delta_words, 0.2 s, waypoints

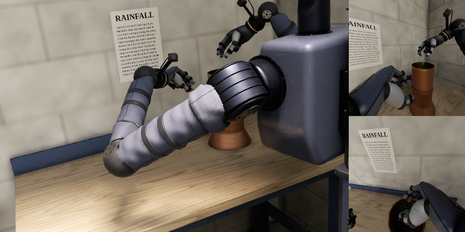R 170 203 1377, -61 77 -21, -33 0 94, 35, tips 15 22 124, 23 72 125, 6 72 126, -10 40 66, -22 40 59. L 23 281 1223, 66 68 32, 3 41 -91, 24, tips 15 -27 124, 24 -66 126, 7 -66 125, -10 -40 67, -21 -39 59. Base. Camera 1294, -4 30 95, 99 12 0

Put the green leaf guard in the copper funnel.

R left 70 up 40 near 30 tipleft 1 close 1t500500500i500499500m500499499r500500500l501499501 L down 1 tipaway 1 open 1t500500500i500500500m500500500r500500500l500499500 B500500500
